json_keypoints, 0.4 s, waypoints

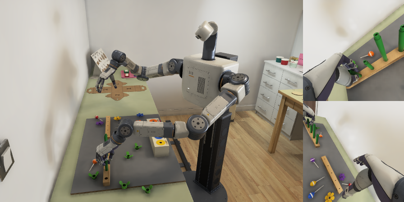R 470 -450 280, 0 0 -100, 100 0 0, 96, tips 15 -12 123, 21 106 124, 4 106 125, -13 107 122, -28 104 102. L 723 -34 82, 1 0 -100, -87 49 -1, 6, tips 16 -33 124, 24 -53 125, 6 -55 126, -10 -41 60, -21 -40 54. Base. Camera 1101 789 806, -57 -71 -41, -78 62 1
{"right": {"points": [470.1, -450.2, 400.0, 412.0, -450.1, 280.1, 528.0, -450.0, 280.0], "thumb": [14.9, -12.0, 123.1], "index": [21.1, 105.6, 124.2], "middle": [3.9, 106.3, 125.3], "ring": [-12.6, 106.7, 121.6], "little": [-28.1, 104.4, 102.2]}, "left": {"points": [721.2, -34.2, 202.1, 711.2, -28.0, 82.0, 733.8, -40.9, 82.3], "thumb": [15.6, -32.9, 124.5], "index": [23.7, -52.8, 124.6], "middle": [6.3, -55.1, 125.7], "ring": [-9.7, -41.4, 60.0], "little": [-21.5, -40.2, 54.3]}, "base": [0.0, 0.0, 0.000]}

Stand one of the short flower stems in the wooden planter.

{"right": {"points": [469.9, -450.1, 400.1, 411.8, -450.1, 280.2, 527.8, -449.9, 280.1]}, "left": {"points": [714.7, -32.9, 246.9, 707.1, -28.2, 126.9, 724.5, -38.1, 127.0], "thumb": [14.6, -38.8, 122.5], "index": [23.6, -52.2, 124.5], "middle": [5.9, -50.3, 123.3], "ring": [-9.7, -41.3, 59.2], "little": [-21.3, -40.3, 53.9]}, "base": [-0.2, -0.2, 0.000]}
